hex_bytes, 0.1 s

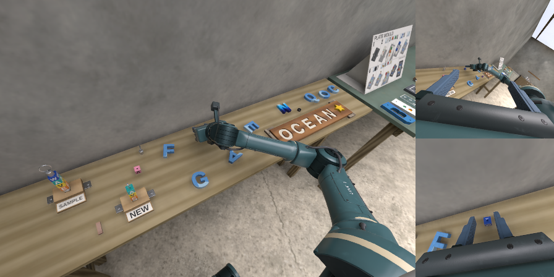R 21 571 521, -34 64 69, 90 0 44, 40. L -220 294 -2, 50 7 86, 81 -38 -44, 110. Base. Camera 632, 7 77 63, 100 -9 0

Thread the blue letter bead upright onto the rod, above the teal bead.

7E78078257D07FE82DA20800800800800800800000800800800
